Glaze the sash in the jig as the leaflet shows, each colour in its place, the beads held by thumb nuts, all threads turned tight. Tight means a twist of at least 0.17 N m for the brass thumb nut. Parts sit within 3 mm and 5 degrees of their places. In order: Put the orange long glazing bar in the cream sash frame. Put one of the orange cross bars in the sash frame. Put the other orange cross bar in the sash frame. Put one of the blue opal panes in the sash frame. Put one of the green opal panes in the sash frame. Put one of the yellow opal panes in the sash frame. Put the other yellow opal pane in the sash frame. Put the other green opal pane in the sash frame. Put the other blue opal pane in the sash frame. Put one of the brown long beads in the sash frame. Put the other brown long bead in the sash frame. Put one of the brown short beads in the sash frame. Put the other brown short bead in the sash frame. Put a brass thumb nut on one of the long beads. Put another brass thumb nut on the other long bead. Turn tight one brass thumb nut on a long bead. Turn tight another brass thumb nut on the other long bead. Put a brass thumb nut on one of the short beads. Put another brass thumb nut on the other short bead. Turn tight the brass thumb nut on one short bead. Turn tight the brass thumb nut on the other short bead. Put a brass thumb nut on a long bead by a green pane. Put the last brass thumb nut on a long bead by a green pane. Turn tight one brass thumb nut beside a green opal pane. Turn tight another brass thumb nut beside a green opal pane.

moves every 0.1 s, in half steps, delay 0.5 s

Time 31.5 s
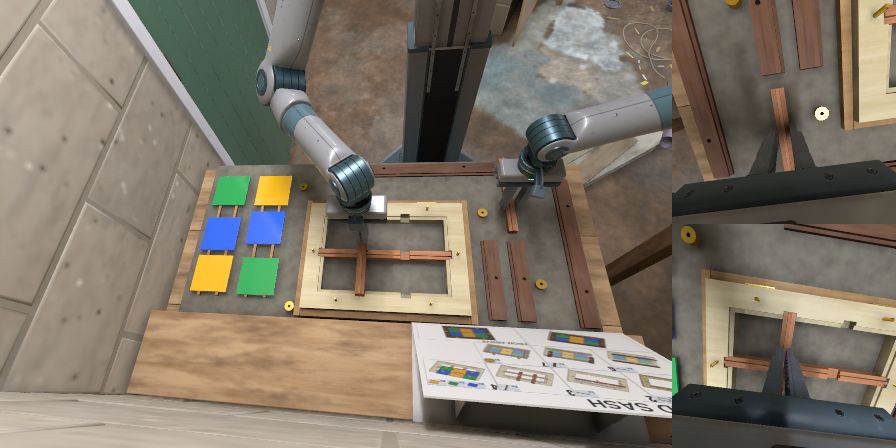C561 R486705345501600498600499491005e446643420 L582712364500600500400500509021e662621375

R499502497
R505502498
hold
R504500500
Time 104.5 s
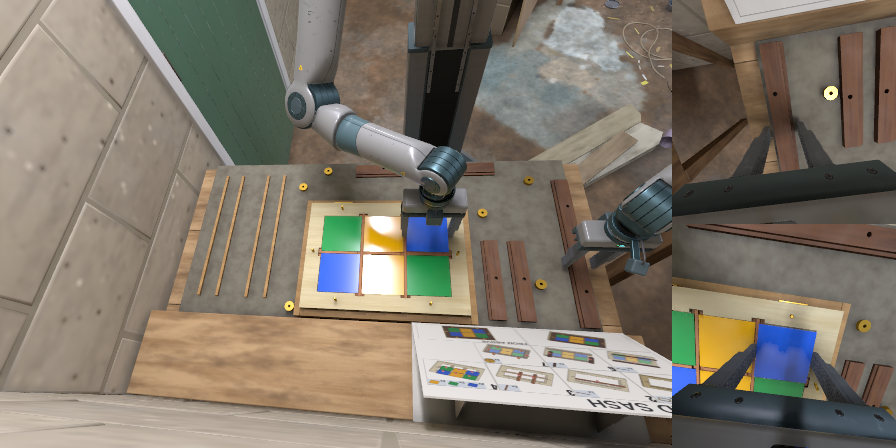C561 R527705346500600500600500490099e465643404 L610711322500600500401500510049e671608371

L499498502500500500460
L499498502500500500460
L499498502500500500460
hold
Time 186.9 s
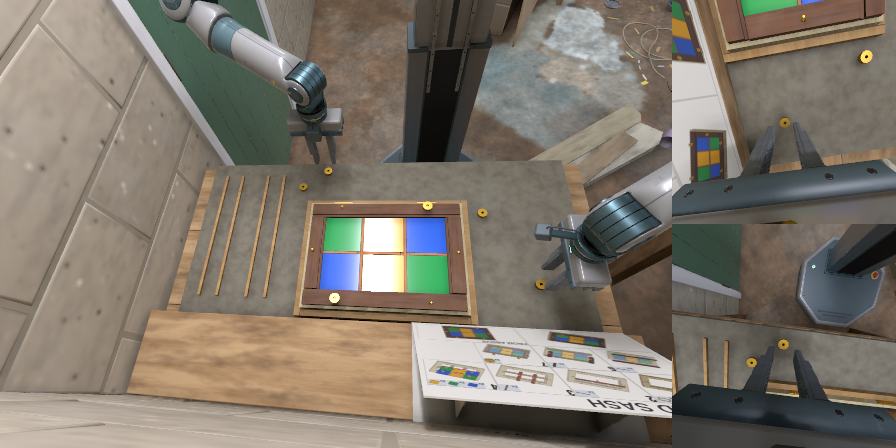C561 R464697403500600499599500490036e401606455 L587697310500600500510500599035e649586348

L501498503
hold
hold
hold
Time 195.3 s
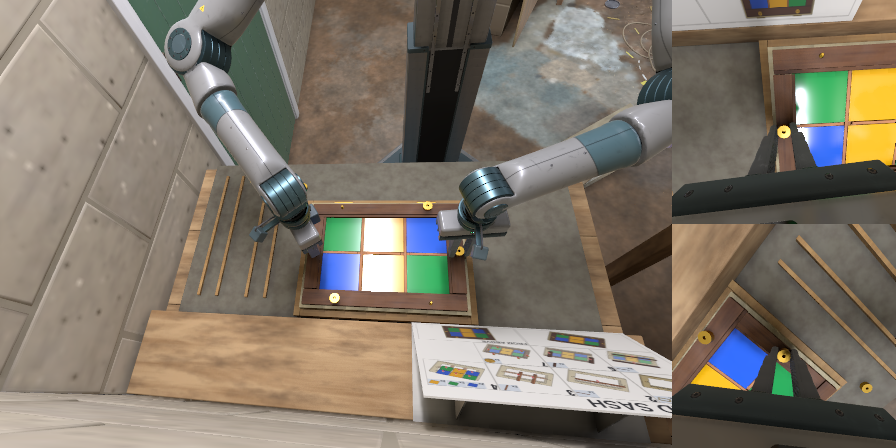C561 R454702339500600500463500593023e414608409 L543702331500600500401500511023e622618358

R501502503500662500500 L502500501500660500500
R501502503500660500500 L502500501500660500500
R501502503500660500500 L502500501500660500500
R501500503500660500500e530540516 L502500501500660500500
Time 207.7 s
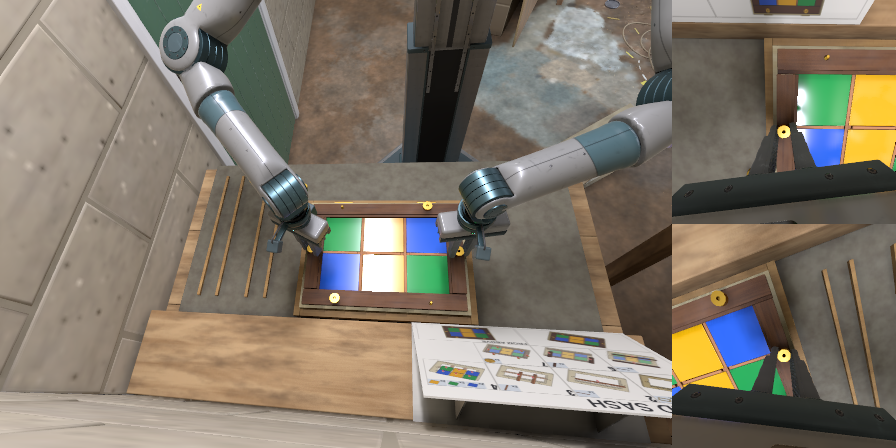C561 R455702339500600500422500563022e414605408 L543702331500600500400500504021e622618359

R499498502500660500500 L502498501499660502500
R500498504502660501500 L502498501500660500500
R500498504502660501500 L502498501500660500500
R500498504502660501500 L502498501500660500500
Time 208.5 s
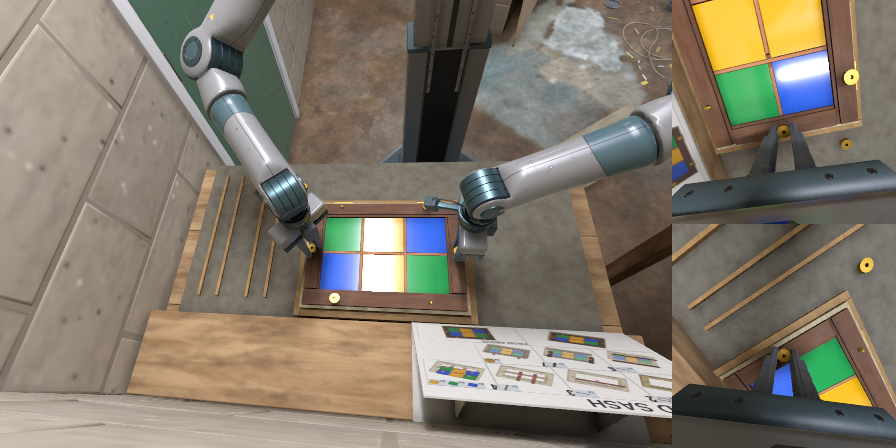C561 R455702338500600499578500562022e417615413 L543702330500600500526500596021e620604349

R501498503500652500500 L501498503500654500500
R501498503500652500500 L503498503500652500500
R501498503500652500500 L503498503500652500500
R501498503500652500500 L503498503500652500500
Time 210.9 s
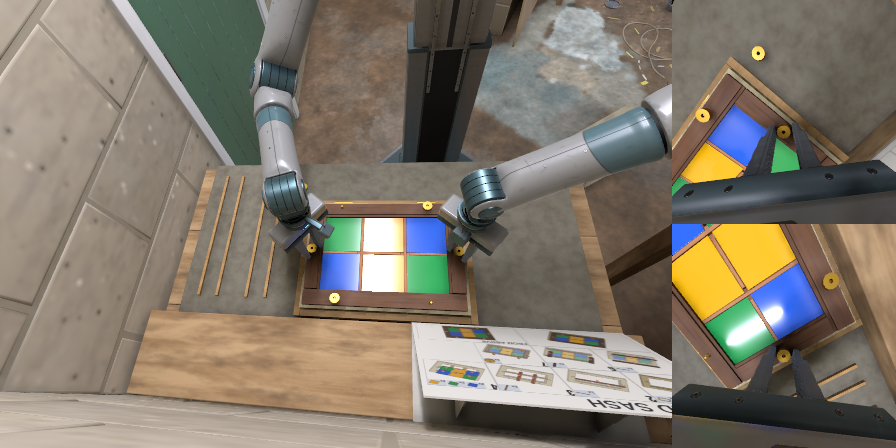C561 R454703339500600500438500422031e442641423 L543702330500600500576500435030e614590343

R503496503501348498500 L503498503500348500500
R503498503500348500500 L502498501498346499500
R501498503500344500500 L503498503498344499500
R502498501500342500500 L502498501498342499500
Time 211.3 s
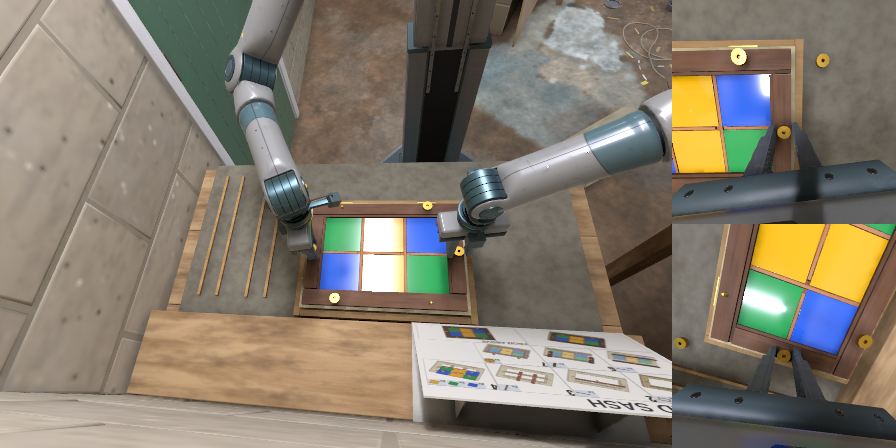C561 R454703339499600500518500402031e431633421 L543702331500600500599500515030e617595345

R502496501502340501500 L501500503499340502500e507536520
R501496503502340501500 L502498501499340502500
R501496503500340500500 L504500501500340500500
R501498503500342500500 L503498503500340500500
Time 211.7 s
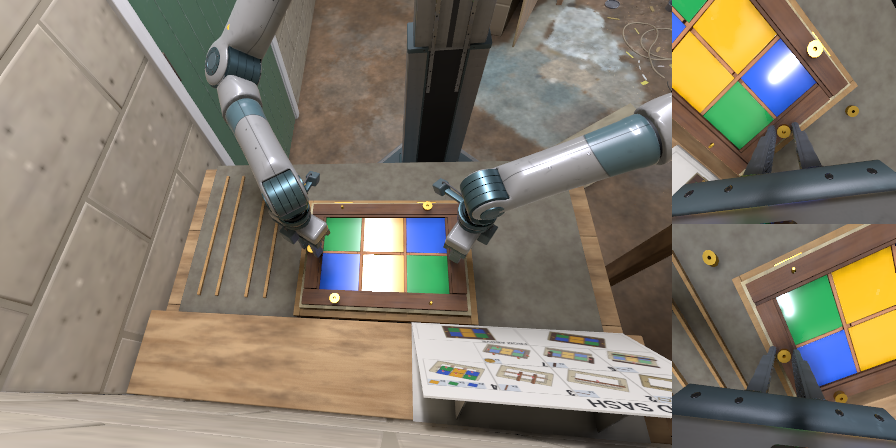C561 R455703339500600500586500450031e424625418 L543702330500600500554500584030e619600347

R501498503500342500500 L501498503498340499500
R501498503500340500500 L501498503498340499500
R502496501500340500500 L501498503498340499500
R502496501500340500500 L502500501500340500500
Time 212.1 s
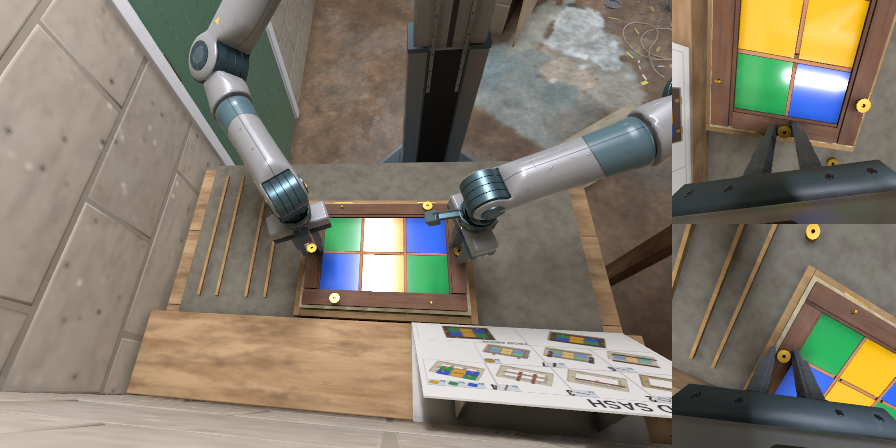C561 R454702339500600500593500536031e420619415 L543702330500600500468500595030e621606351

R501496503500340500500 L502500501500340500500
R503498503500342500500 L504500501500342500500
R501498503500344500500 L503498503500344500500
R501498503500346500500e494470476 L501498503498346499500
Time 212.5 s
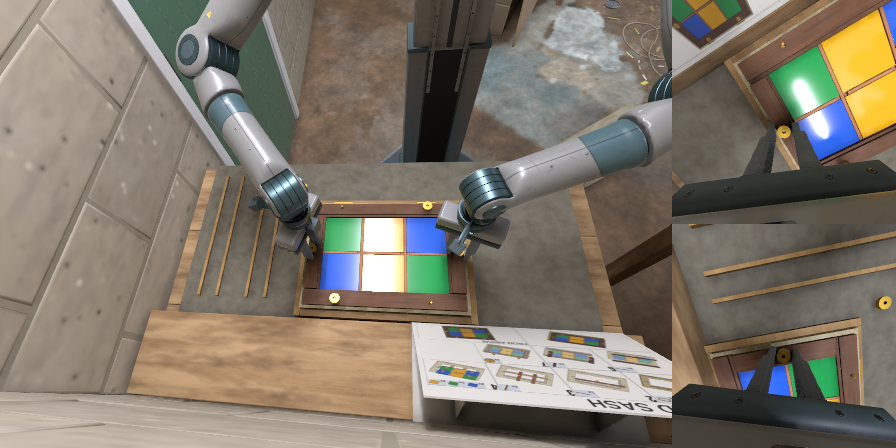C561 R454703339500600500530500595031e417613412 L543702330500600500406500534030e622613355

R501496503500346500500 L501498503498348499500
R502496501500348500500 L501498503500382500500
R502496501500348500500 L504498501500470500500
R502498501500376500500 L502498501500560500470
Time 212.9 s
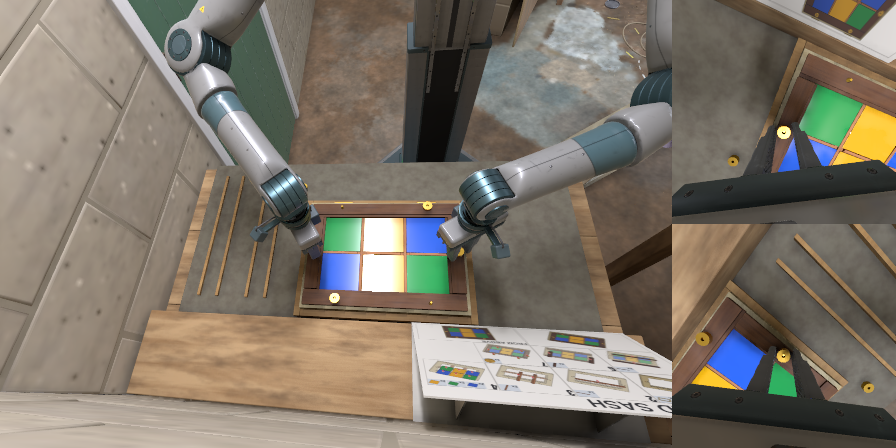C561 R454703339500600500445500583031e414608409 L543702330499600500415500448030e622621361

R502498501500460500500 L504500501498620499500
R503498503500550500470 L502498501500644500500
R504498501500616500500 L502498501500650500500
R501498503500642500500 L502498501500652500500
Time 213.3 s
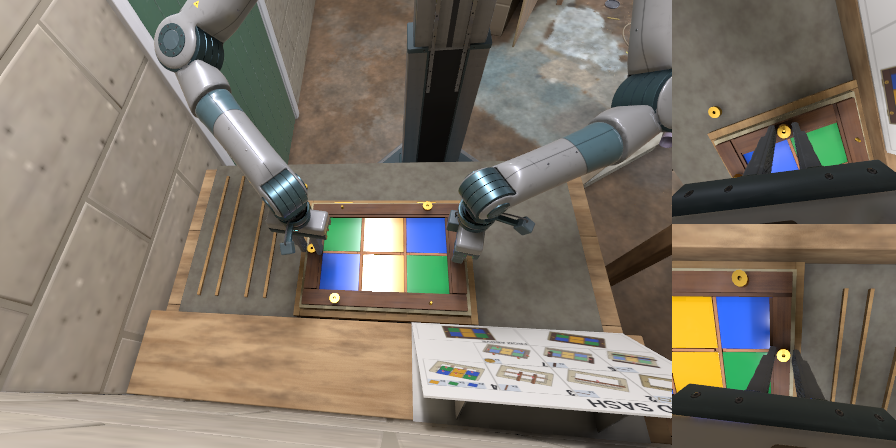C561 R454703339500600500401500512031e413603406 L543702331499600500475500403030e620628367

R501498503500650500500 L502498501500652500500
R501498503500652500500 L502498501500652500500
R501498503500656500500e509524510 L504498501500654500500
R501498503500658500500 L504498501499658502500
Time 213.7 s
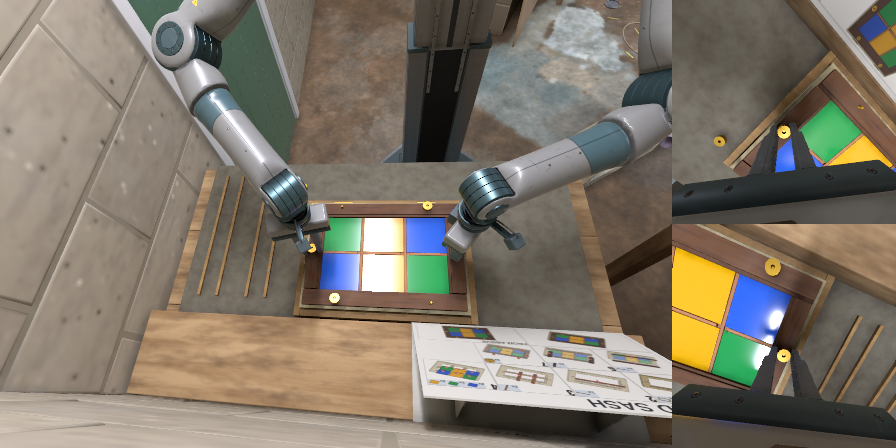C561 R455703339500600500400500494023e413601405 L543702330500600500425500434022e621624363

R499498502500660500500 L504498501499660502500
R499498502500660500500 L502498501499660502500
R499498502500660500500 L502498501500660500500
R499498502500660500500 L502498501500660500500
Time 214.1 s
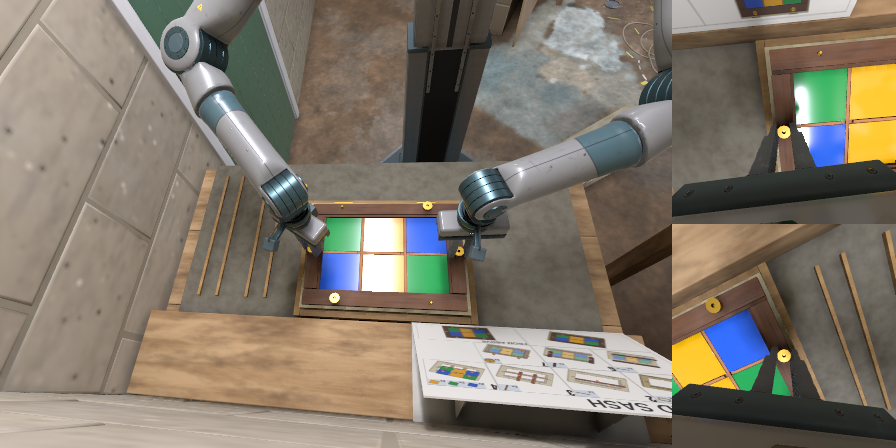C561 R455703339500600500428500570023e414606408 L543702331500600500401500514022e621617357

R499498504500660500500 L502498501500660500500
R500498504500660500500 L504498501499660502500e486456475
R500498504500658500500 L504498501499658502500
R500498504500656500500 L504498501500654500500
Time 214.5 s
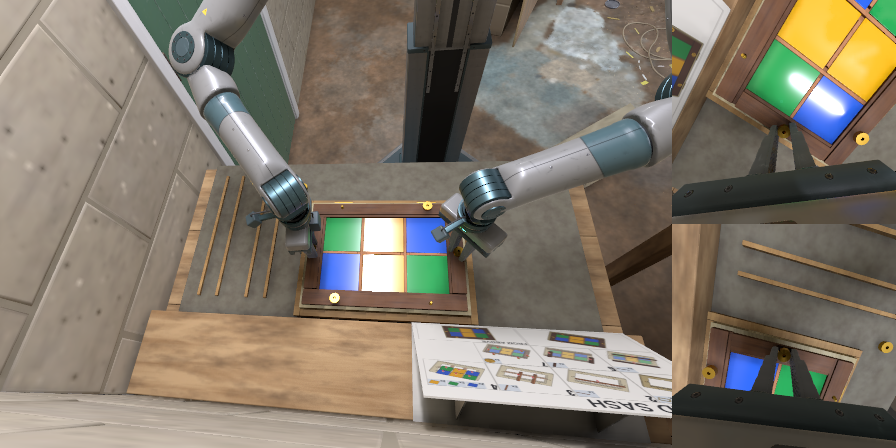C561 R455703339500600500510500600023e415610410 L543703331500600500449500586021e621609353

R500498504500654500500 L504498501498652499500
R500498504500652500500e527536512 L502498501498652499500
R500498504500652500500 L502498501498652499500
R500498504500652500500 L502498501498654499500
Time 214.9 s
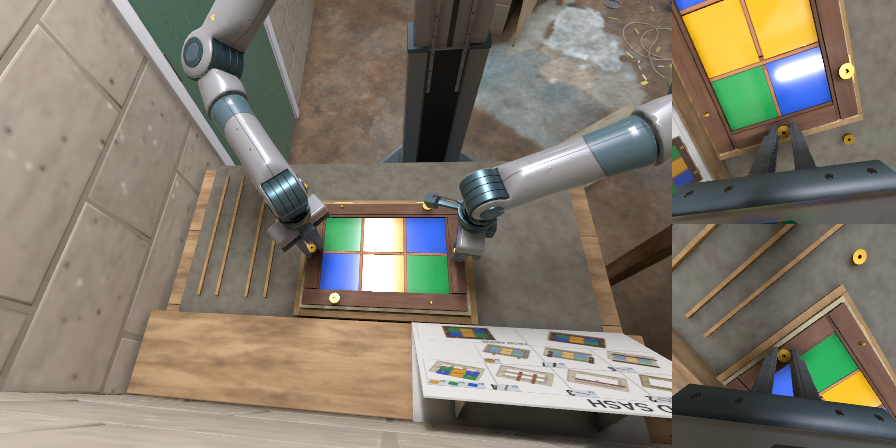C561 R455703338500600500584500555023e418615413 L543703331500600500535500594021e619603349

R502498505501654498500 L502498501500652500500
R503498503501654498500 L502498501500652500500
R503498503501652498500 L502498501499652502500
R503496503500652500500e547546511 L502498501499654502500
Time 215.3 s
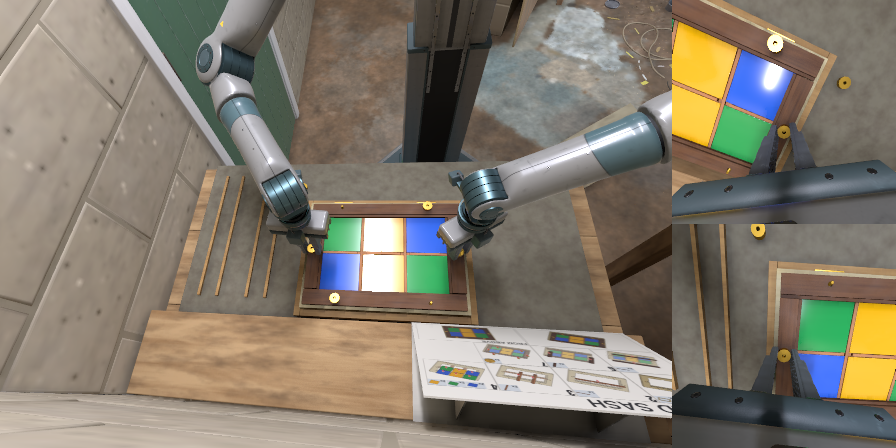C561 R454703338500600499596500472023e421622417 L543703331500600500594500535021e617596346

R503496503500654500500 L502498501499632502500
R503496503500656500500 L502498501499586502500
R503496503500658500500 L502498501499542502500
R504496501500658500500e574550507
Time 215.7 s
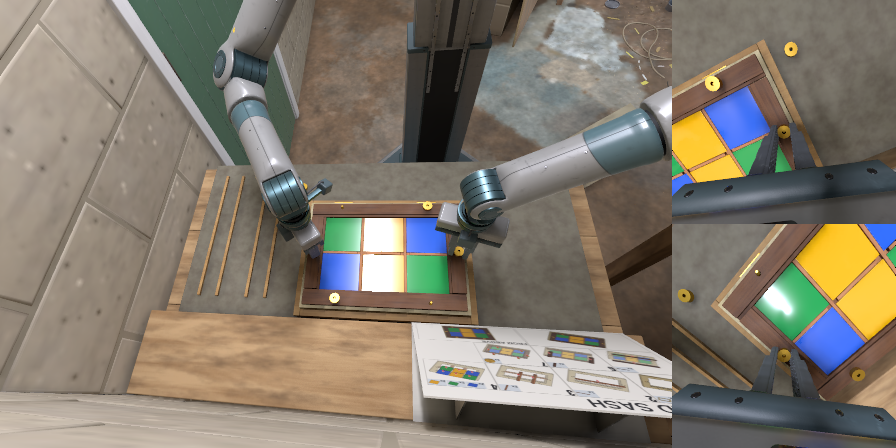C561 R454703339500600500541500409023e427628419 L543703331500600500588500452021e615591344

R503496503500638500500
R501496503500590500500
hold
R502496501500516500500
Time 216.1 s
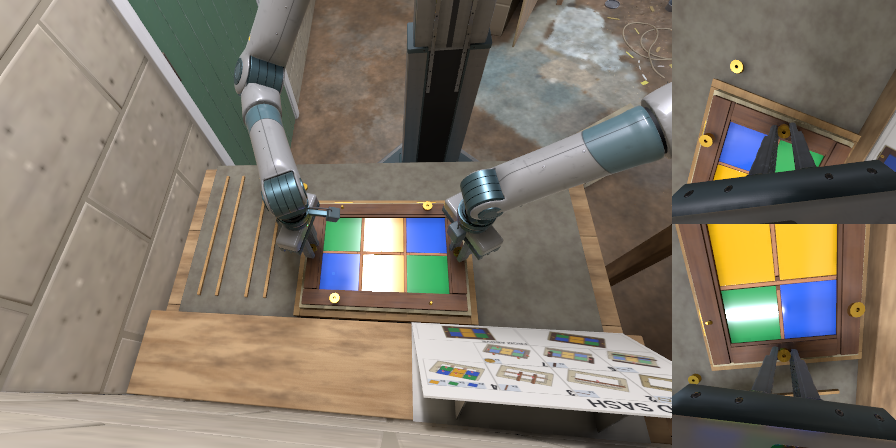C561 R454703339500600500458500409023e435636422 L543703331500600500539500408021e613588342

hold
hold
hold
hold
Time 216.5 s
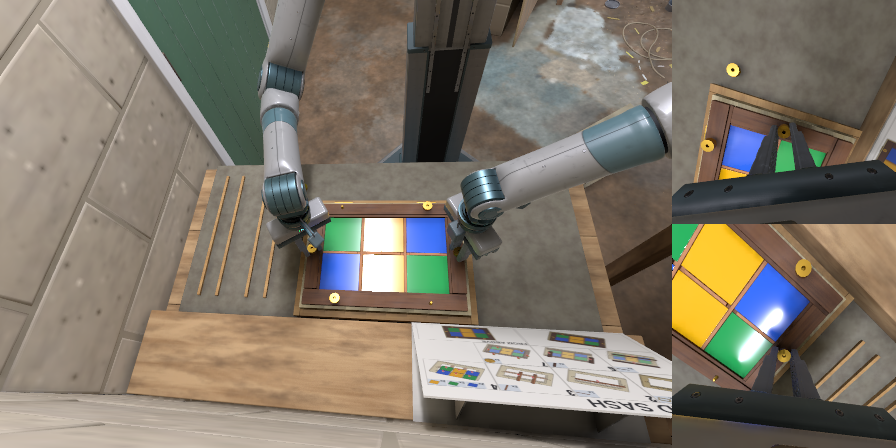C561 R454703339500600500409500458023e446644423 L543703331500600500536500407021e613587342

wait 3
R503494499
hold
hold
R503494499500454500510 L502498501498454499510
R503494499500410500507e452468491 L502498501500408500509
R502494501500374500500 L503498503500370500500
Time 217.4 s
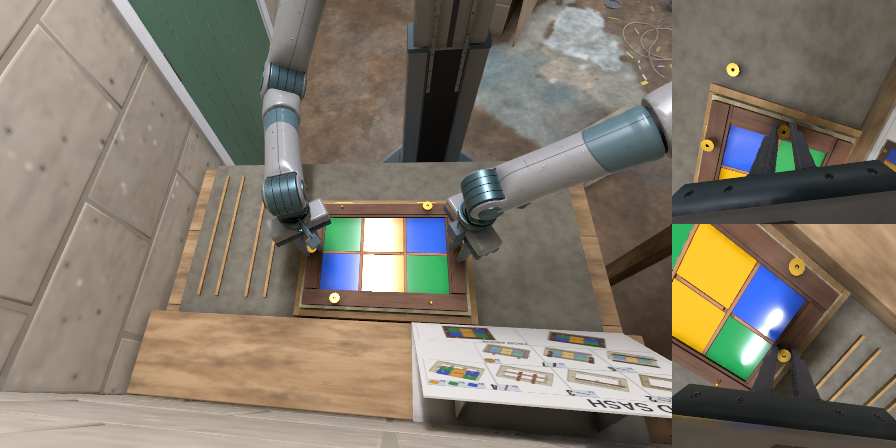C561 R454703339500600500408500461023e447644423 L543703331500600500536500407021e613588342

R502498505500362500500 L503498503500356500500
R502500505501358498500 L501498503500352500500
R503498503501356498500 L500498504500350500500
R501498503501356498500e446450479 L501498503500350500500
R501496503500356500500 L501500503500352500500
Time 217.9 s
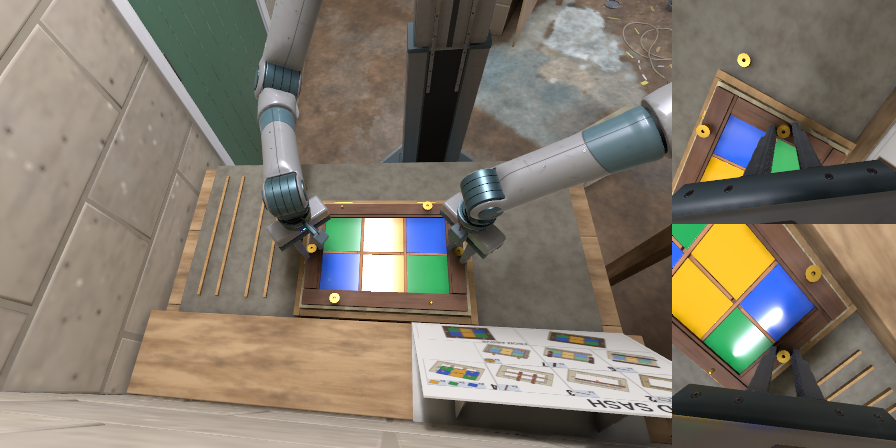C561 R455702338500600500422500437030e444642423 L543703330500600500561500421030e613588343

R501498503500356500500 L502498501500352500500
R503498503501358498500 L504498501498352499500
R501498503501358498500 L503498503498350499500
R501498503501358498500 L503498503498350499500
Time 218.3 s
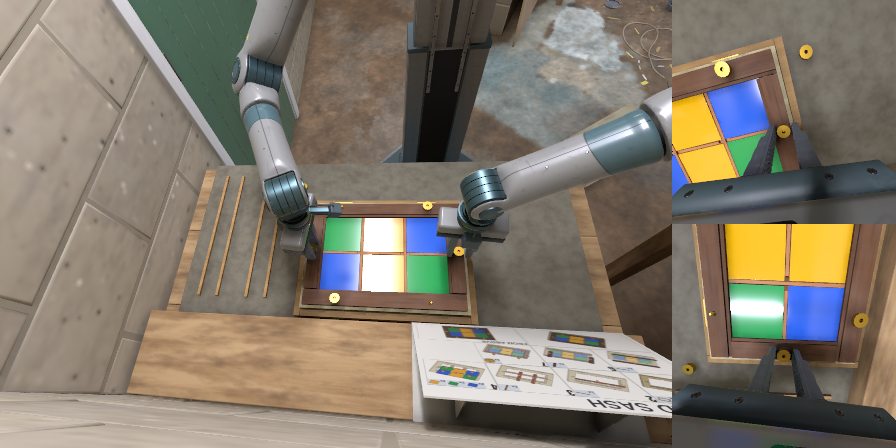C561 R455703338500600500491500400030e434635421 L543702330500600500600500491030e616593344

R501496503500356500500 L501498503499350502500
R501496503500356500500 L502498501499352502500e508534518
R503496503500356500500 L502500501499352502500
R502496501500372500500 L501500503500352500500
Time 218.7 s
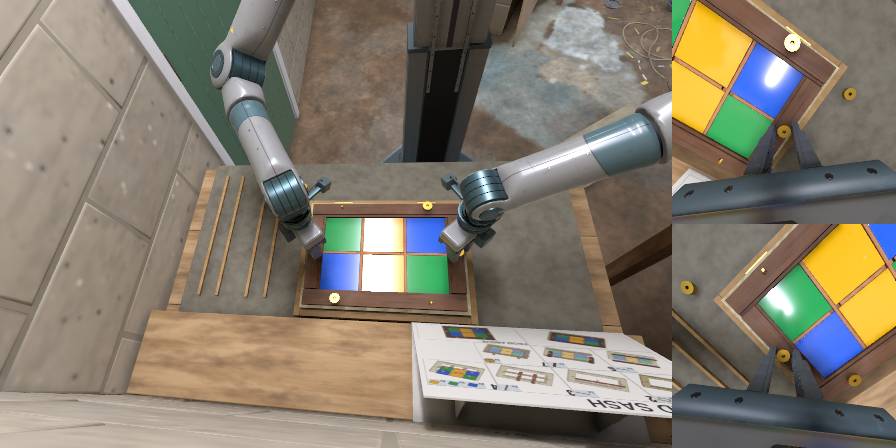C561 R455703338500600500565500424030e426628419 L543702330500600500573500568030e618598346

R502498501500450500500 L502498501500350500500
R501498503500538500470 L501498503500350500500
R501498503500608500500e517524506 L504498501498350499500
R501498503500640500500 L503498503498352499500
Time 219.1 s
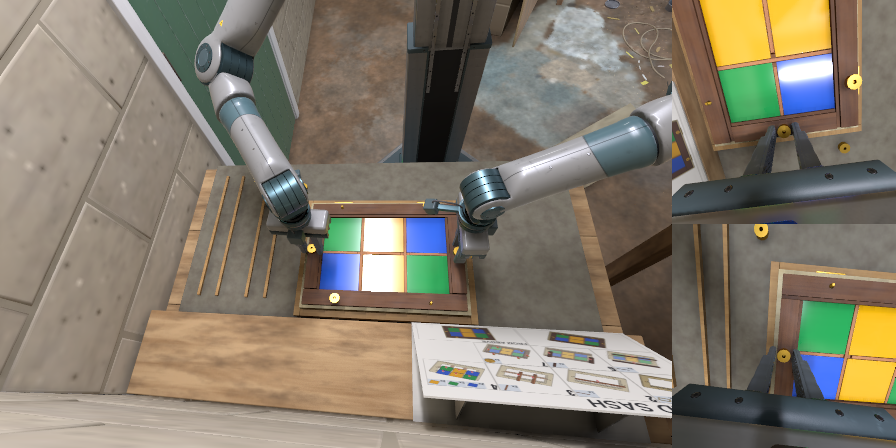C561 R455703339500600500599500485030e421621416 L543702330500600500509500600030e620604349

R501498503500650500500 L501498503500352500500
R503498503500652500500 L501498503500352500500
R503498503500654500500 L502498501500350500500
R504498501500654500500 L503500503500366500500
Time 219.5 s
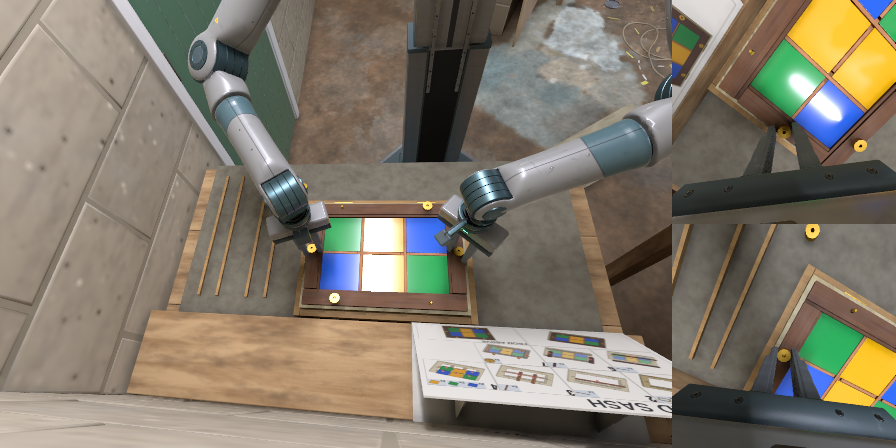C561 R455703338500600500599500517023e419618415 L543703330500600501425499566030e621610353

R504498501500654500500 L503500503498446499500
R502498501498654499500 L501500503498538499470
R502498501498654499500e551546513 L502498501498610499500
R502498501498648499500 L502498501500642500500
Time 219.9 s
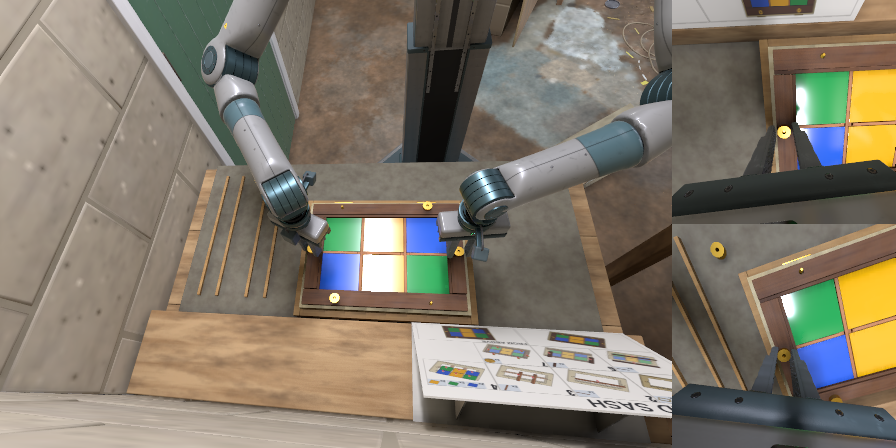C561 R454703338500600500579500439023e423624417 L543703330499600500401500488030e622617358

R502498501499608502500 L502498501500654500500
R502498501499562502500 L502498501500656500500
L502498501500656500500
L502498501500656500500
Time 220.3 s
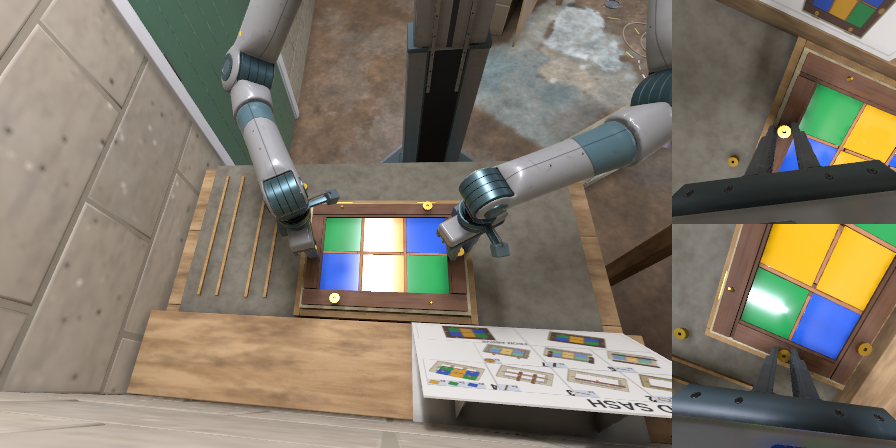C561 R455703339500600500507500400022e430632420 L543703331500600500406500465022e622621361

L502498501500656500500
L502498501500656500500
L502498501500656500500
L502498501500656500500
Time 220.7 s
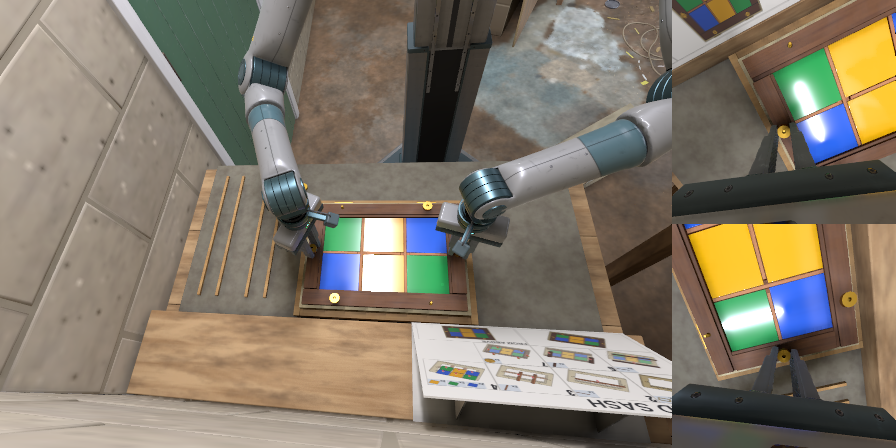C561 R455702339500600500452500412022e437637422 L543703331500600500412500547021e622614355

L502498501500656500500
L502498501500656500500
L501498503500656500500e482460480
L501498503500656500500
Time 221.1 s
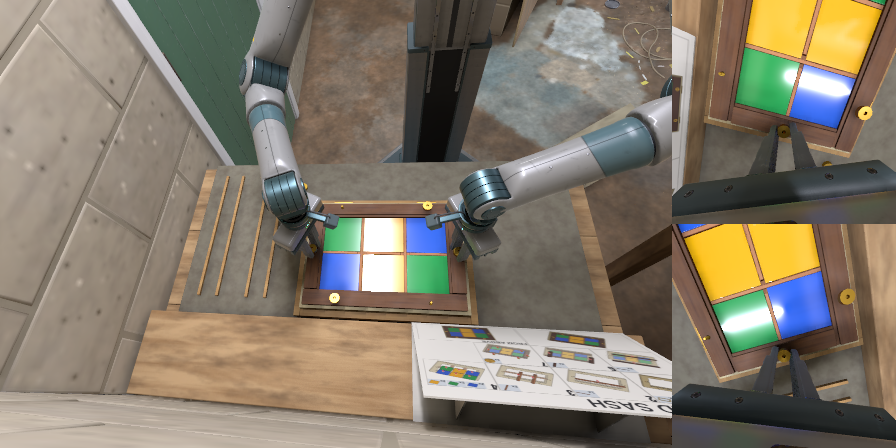C561 R455702339500600500450500413022e437638422 L543703331500600500479500598021e621607351

L501498503500656500500
L501498503500656500500
L502498501500658500500
L502498501500652500500
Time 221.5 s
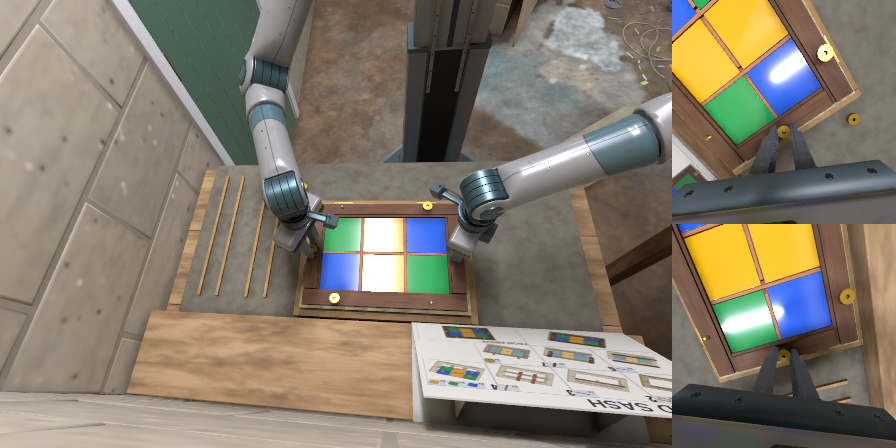C561 R455702339500600500450500413022e437638422 L543703330500600500562500579021e619600348

L502496501500610500500
L503496503500562500500
hold
L502496501
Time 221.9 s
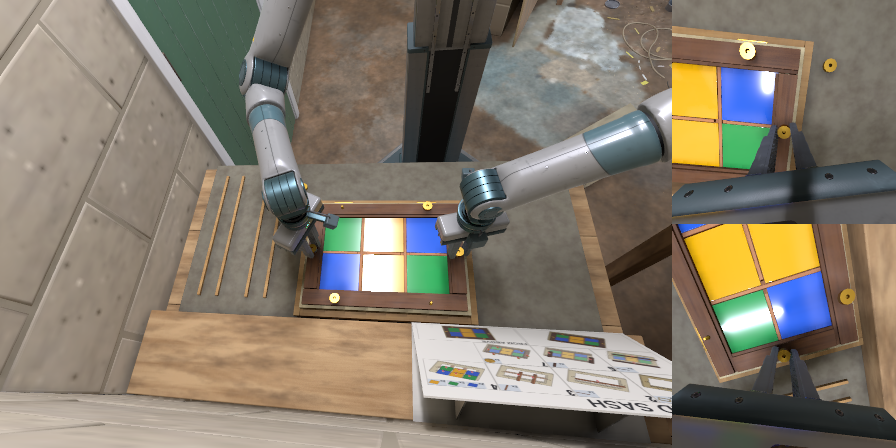C561 R455702339500600500450500413022e437638422 L543703331500600500599500515023e616594345

L502496501500504500500
hold
hold
hold
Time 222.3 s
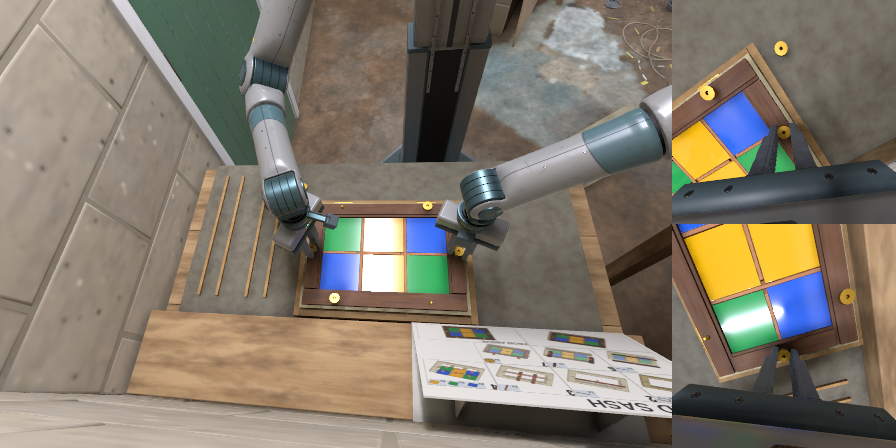C561 R455702339500600500450500413022e437638422 L543703331500600500586500449022e614591344

R501498503500544500500
R501498503500580500500
R502498501500580500500
R502498501500554500500e522514498
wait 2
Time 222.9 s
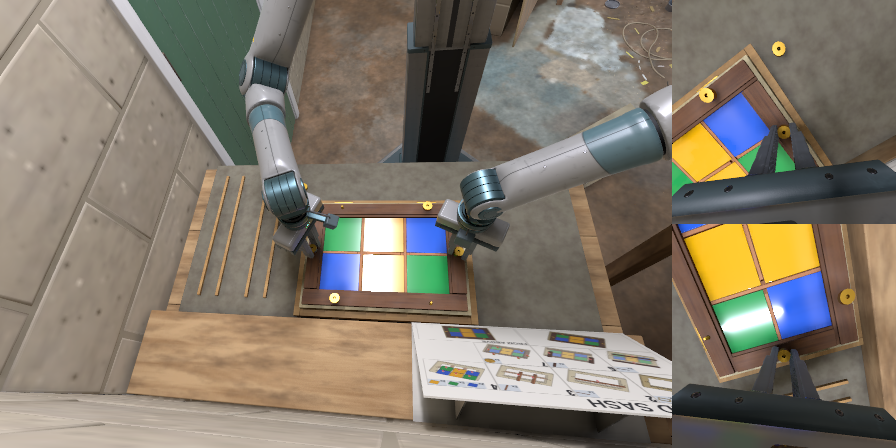C561 R455702339500600500450500413022e437638422 L543703331500600500585500448022e614591343

hold
hold
R501498503499502502510 L502496501500502500510
R501498503499502502507 L502496501500502500509
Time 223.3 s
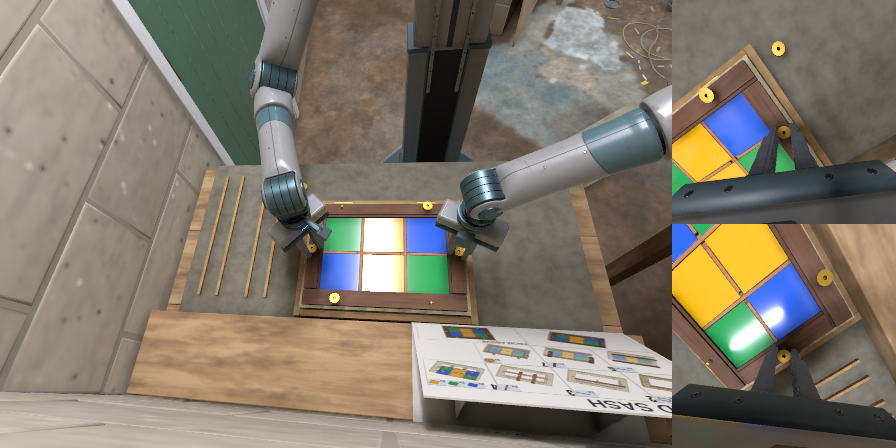C561 R455702339500600500423500436023e442641423 L543703331500600500585500448022e614591343

hold
R504498501500500500500
R504492501 L503494503
R502480501 L503482503
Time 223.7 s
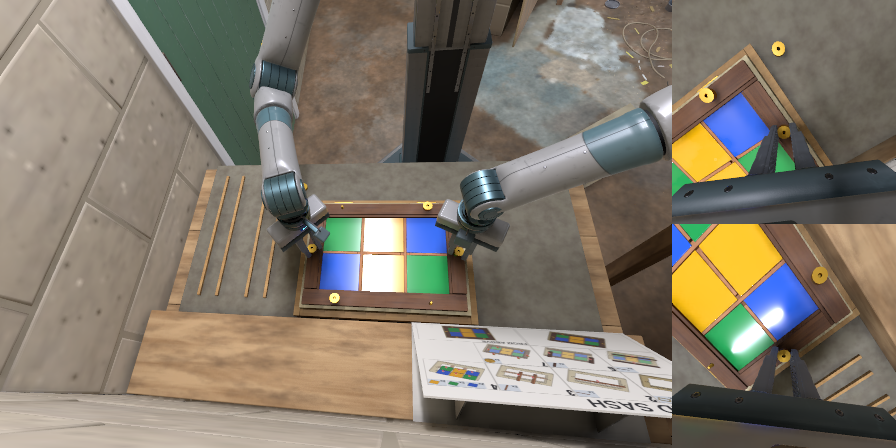C561 R455702339501600500421501439023e442641423 L543703331500600500585500448022e614591343

R502466507500494500500 L506468507499494502500
R497456518500486500500 L510456514499486502500
R495456541500466500505 L521456529500466500505
R491466569500442500500 L537464550500444500500
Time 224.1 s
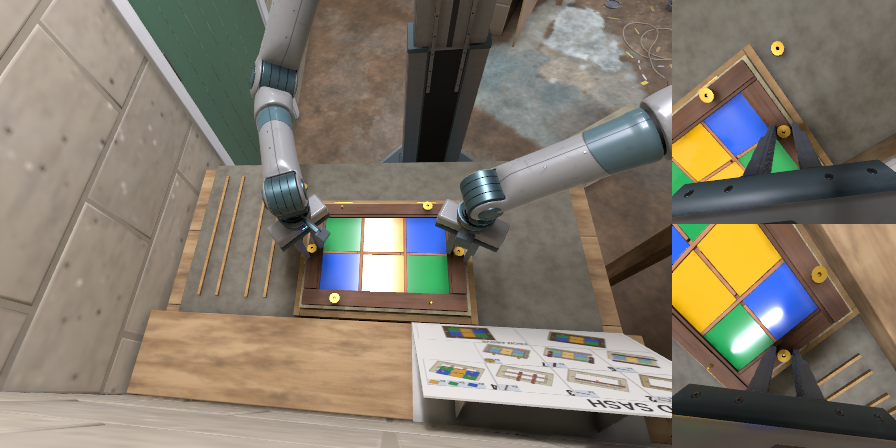C561 R454703339500600500420500440030e442641423 L543703330500600500585500447031e614590343

R485476597500418500500 L551476568500420500500
R481482619500400500500e404450590 L562486585500402500500
R478488631500388500500e394434599 L568494592500390500500
R479494635503382499500e394420599 L569504595500386500500
